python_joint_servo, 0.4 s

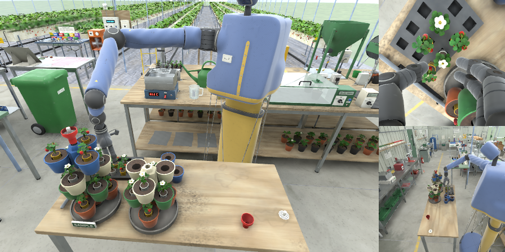R joints 96 42 -123 84 -62 7 60, 838 -401 144, 0 0 -100, 31 95 0, 52, tips 0 -38 177, 15 37 179, -15 37 178. Torso joints 931. Base. Camera 1279 432 895, -70 -47 -54, -56 83 1
arm.servo_j([1.678, 0.741, -2.150, 1.469, -1.074, 0.119, 1.054])
arm.gripper.move(0.052)
arm.move_thumb(0.000, -0.038, 0.177)
arm.move_index(0.015, 0.037, 0.179)
arm.move_middle(-0.015, 0.037, 0.178)
torso.move(0.931)
base.move(0.000, 0.000, 0.000)

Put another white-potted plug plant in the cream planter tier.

arm.servo_j([1.594, 0.710, -2.164, 1.406, -1.003, 0.101, 1.038])
arm.gripper.move(0.053)
arm.move_thumb(0.000, -0.039, 0.177)
arm.move_index(0.015, 0.037, 0.178)
